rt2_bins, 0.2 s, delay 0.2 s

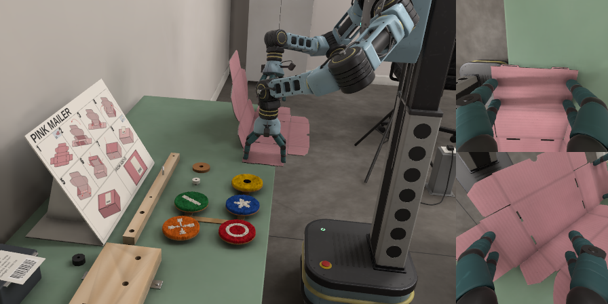R 408 -91 852, -2 39 -92, 49 81 33, 112, tips 18 -64 131, 19 64 131, -19 64 131, -19 -64 131. L 404 267 774, 1 0 -100, 100 2 1, 104, tips 19 60 131, 19 -60 131, -19 -60 131, -19 60 131. Base. Camera 358 1616 1432, 11 -89 -44, -99 -14 3

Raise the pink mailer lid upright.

0 135 143 111 103 123 154 0 128 128 128 128 128 128 128 128 128 128 128 128 128 128 128 128 128 128 51 128 128 128 128 128 128 128 128 128 128 128 128 128 128 128
